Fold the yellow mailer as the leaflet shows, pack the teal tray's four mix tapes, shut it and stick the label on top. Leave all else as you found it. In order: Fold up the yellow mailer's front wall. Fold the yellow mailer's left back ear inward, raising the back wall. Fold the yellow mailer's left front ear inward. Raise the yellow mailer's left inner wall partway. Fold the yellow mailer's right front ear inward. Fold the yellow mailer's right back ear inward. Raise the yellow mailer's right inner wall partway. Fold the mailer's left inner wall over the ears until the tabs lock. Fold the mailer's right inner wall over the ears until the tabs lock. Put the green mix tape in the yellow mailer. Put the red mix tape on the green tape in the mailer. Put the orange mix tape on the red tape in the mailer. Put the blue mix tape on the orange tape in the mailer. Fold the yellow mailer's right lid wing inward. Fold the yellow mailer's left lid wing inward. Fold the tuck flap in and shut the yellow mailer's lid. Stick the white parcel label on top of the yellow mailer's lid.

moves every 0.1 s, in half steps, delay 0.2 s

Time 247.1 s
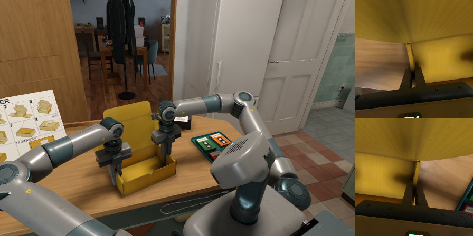C529 R495677459500600500583499556009e578609478 L445680425499600501583500555009e397614355

R498534498e499514504
R500522498
R499512496
R499504496
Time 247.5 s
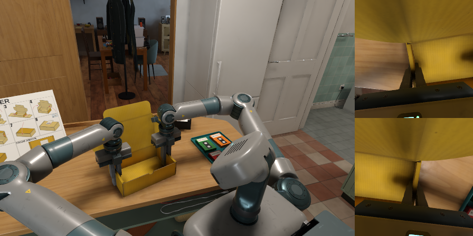C529 R495681459500600501583500556009e577611478 L445680425499600501583500555009e397614355

R499502496
hold
hold
R503498508498502500500 L504500512
